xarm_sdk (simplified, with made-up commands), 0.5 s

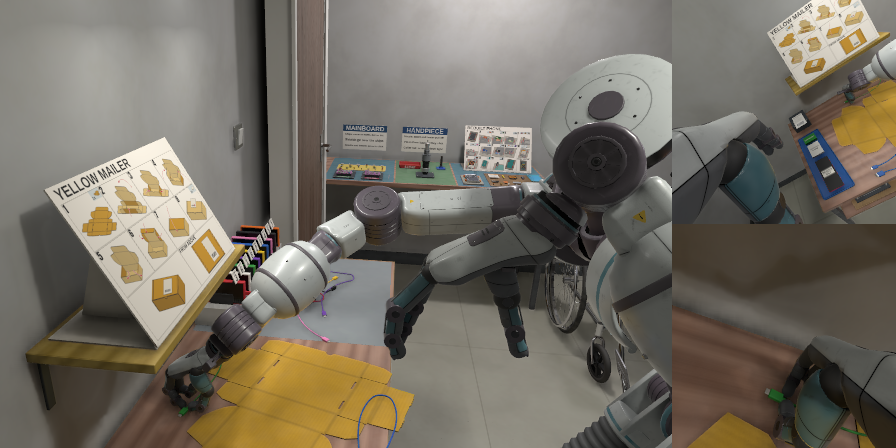R 971 42 -2, 3 9 -100, 95 -31 0, 0, tips 24 44 133, 27 71 135, 9 54 93. L 457 449 479, 0 0 -100, -100 0 0, 119, tips 21 14 152, 30 -130 154, 6 -130 154. Base. Camera 566 998 825, 7 -94 -35, -100 -8 2
right.set_servo_cartesian([970.9, 41.8, -2.2, 179.9, -5.3, 71.9])
right.set_gripper_position(0)
right.move_thumb(24.0, 44.4, 132.6)
right.move_index(27.2, 70.5, 134.7)
right.move_middle(8.8, 54.1, 92.6)
left.set_servo_cartesian([457.0, 449.0, 479.1, -180.0, 0.1, -89.7])
left.set_gripper_position(850)
left.move_thumb(21.4, 13.5, 151.9)
left.move_index(29.9, -129.6, 153.6)
left.move_middle(5.8, -130.1, 154.5)
base.move(0.0, 0.0, 0.0)

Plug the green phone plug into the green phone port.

right.set_servo_cartesian([970.3, 41.2, -7.0, 180.2, -5.1, 71.9])
right.set_gripper_position(3)
right.move_thumb(27.7, 68.1, 120.0)
right.move_index(32.0, 48.1, 121.9)
right.move_middle(8.8, 54.1, 85.2)
left.set_servo_cartesian([457.9, 449.0, 478.9, -180.0, 0.1, -89.7])
base.move(-0.1, 0.0, 0.0)
